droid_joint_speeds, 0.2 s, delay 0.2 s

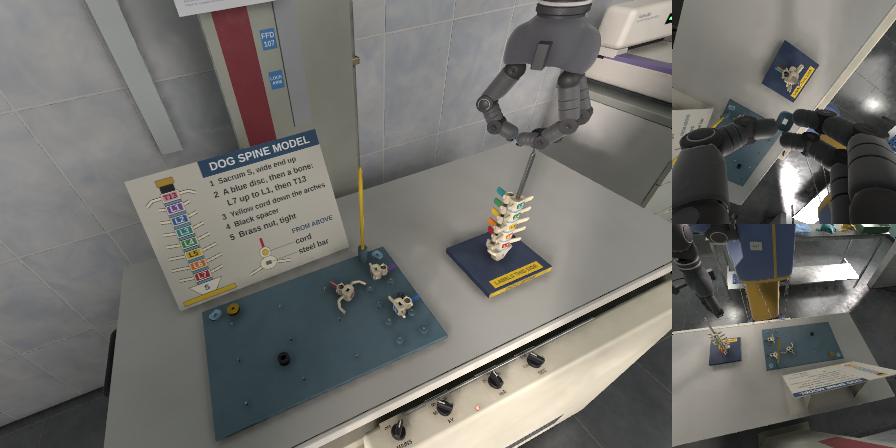R joints 146 47 -127 126 -75 34 -43, 583 -283 330, -1 1 -100, -91 -42 0, 9, tips 0 -19 159, 15 19 161, -15 6 158. Torso joints 653. Base. Camera 264 183 616, 69 -27 -67, -44 -89 -9

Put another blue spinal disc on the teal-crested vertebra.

[0.01, 0.07, -0.07, 0.00, -0.03, -0.06, -0.13, 1.00, 0.000, 0.000, 0.000, 0.000, 0.000, 0.000, 0.000, 0.000, 0.000, -0.004, 0.000, 0.000, 0.00]
